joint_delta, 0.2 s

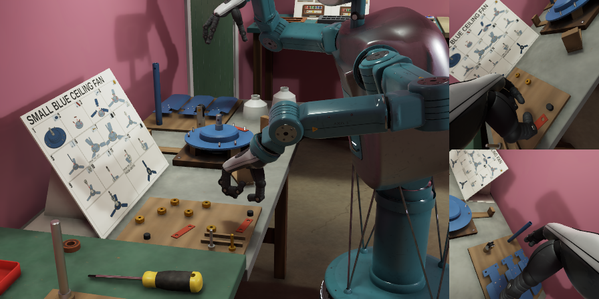R joints 99 43 -30 116 73 -115 39, 537 -231 272, 0 0 -100, 97 26 0, 96, tips 15 -12 123, 21 106 124, 4 106 125. L joints 91 102 -77 107 109 -49 -28, 475 488 58, -1 0 -100, -90 44 1, 11, tips 17 -28 107, 17 -66 108, 6 -43 74. Torso joints 96. Base. Camera 450 1633 616, 5 -93 -36, -100 -5 -2

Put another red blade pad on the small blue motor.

Rt500500500 L482506474482494551507501t500500500i500500500m500500500 B500500500
